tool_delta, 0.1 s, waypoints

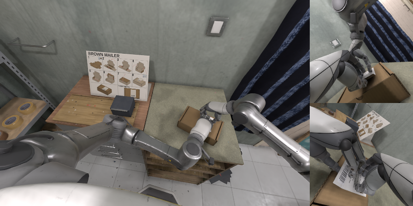R 291 592 378, -1 100 1, -73 -1 69, 32, tips 15 26 134, 25 74 135, 7 74 135, -11 75 132. L 263 577 328, 36 77 53, -43 64 -63, 21, tips 15 -30 134, 24 -66 136, 6 -67 135, -11 -67 131. Base. Head 15 50. Camera 1541, 0 77 64, 100 0 0

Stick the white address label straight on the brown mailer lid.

R500499509500501500501t500501500i500501500m500501501r500500500 L500502500480500500499t500498500i500499500m500500500r500501500 B500500501 E498499
